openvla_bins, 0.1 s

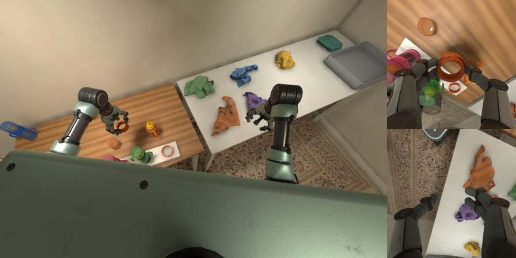R 296 -26 704, -1 36 93, -69 -68 25, 51, tips 0 -35 145, 12 34 146, -12 34 146. L -364 -16 759, 1 42 91, 49 -79 36, 48, tips 0 32 145, 12 -33 146, -12 -32 146. Base. Camera 874, 0 -42 -91

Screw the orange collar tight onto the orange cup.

128 128 128 128 128 128 104 128 128 128 128 128 128 128 128 128 128 128 128 128 128 128 67 128 128 128 128 128 128 128 128 128 127 120 118
